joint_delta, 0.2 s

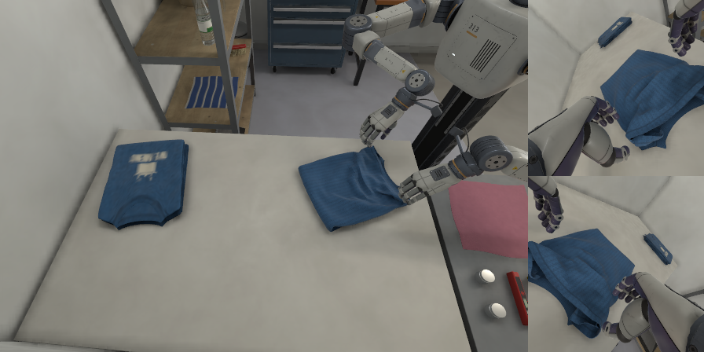R joints 81 14 -90 108 44 -91 92, 505 48 903, 0 0 -100, 100 2 0, 51, tips 15 14 124, 21 80 125, 4 80 125, -13 80 122, -27 82 109. L joints 42 60 -41 115 57 -69 25, 540 269 902, 0 0 -100, -95 32 0, 52, tips 15 -13 124, 21 -80 125, 4 -80 126, -13 -81 122, -27 -83 109. Torso joints 651. Base. Camera 1131 430 1641, -22 -49 -84, -89 45 -2

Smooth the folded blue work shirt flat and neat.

R500508499507499513484489t500506500i500495500m500495500r500494500l500495500 L501499500499499499500501t500500500r500500500l500500500 B500500500
